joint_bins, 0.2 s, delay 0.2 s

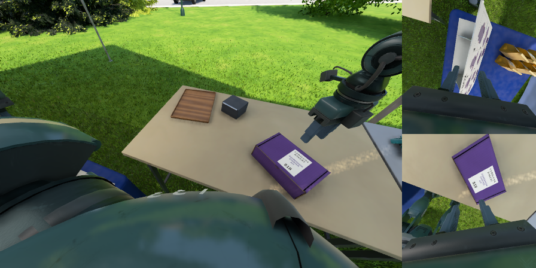R joints 117 35 -112 100 -69 81 18, 458 -146 274, 0 0 -100, 66 -75 0, 44. L joints 75 135 -73 106 -81 101 -111, 81 614 283, -14 -2 -99, -98 -12 14, 44. Torso joints 415. Base. Head 26 49. Camera 99 34 560, 59 29 -75, 44 -90 0

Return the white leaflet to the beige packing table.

128 128 128 128 128 128 128 103 116 128 126 110 130 120 112 102 129 128 128 128 128 128
